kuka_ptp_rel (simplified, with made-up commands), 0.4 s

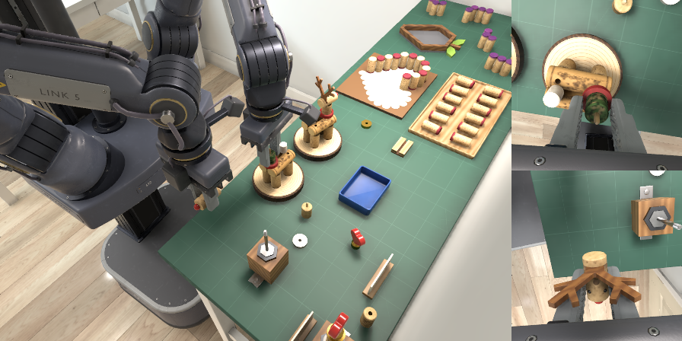R joints -6 23 20 99 -27 71 -46, 428 -117 187, 0 0 -100, 99 -12 0, 21. L joints -22 32 3 102 -24 57 40, 431 70 114, 0 0 -100, 0 -100 0, 27. Torso joints 464. Base. Camera 728 -339 685, -40 49 -77, 82 56 -8

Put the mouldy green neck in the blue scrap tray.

R: GRIP(0.4)
L: GRIP(0.0)
